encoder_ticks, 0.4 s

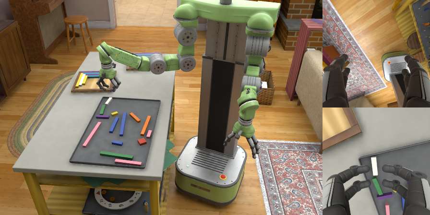R joints 53 -2 80 41 105 164 -43, 355 -559 886, 0 -1 -100, -10 99 -1, 24, tips 18 -20 131, 18 20 130, -18 20 130, -18 -20 130. L joints 8 -25 92 45 58 -146 129, 473 256 833, 0 1 -100, -19 -98 -1, 126, tips 18 74 147, 18 -74 147, -18 -74 147, -18 74 147. Torso joints 604. Base. Camera 1644 415 1848, -74 -36 -57, -43 90 -2
2648,2020,2962,2514,3248,3914,1558,24,18,-20,131,18,20,130,-18,20,130,-18,-20,130,2143,1765,3093,2559,2706,392,3512,126,18,74,147,18,-74,147,-18,-74,147,-18,74,147,604,0,0,2048

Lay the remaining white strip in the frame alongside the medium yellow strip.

2627,2011,2978,2501,3249,3915,1541,24,18,-20,131,18,20,130,-18,20,130,-18,-20,130,2144,1764,3093,2559,2707,392,3511,126,18,74,147,18,-74,147,-18,-74,147,-18,74,147,604,0,0,2048
